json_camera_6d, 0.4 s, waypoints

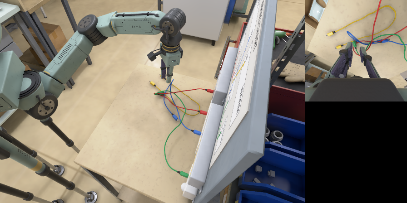R 63 -105 808, -1 61 79, 31 76 -58, 20. Base. Camera 716, -4 -59 -81
{"arm": {"position": [0.063, -0.105, 0.808], "rotation": [0.951, -0.242, 0.195, 0.311, 0.755, -0.577], "gripper": 0.020}, "base": [0.000, 0.000, 0.000]}

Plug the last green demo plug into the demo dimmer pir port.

{"arm": {"position": [0.032, -0.084, 0.828], "rotation": [0.801, -0.371, 0.470, 0.588, 0.637, -0.498], "gripper": 0.020}, "base": [0.000, 0.000, 0.000]}
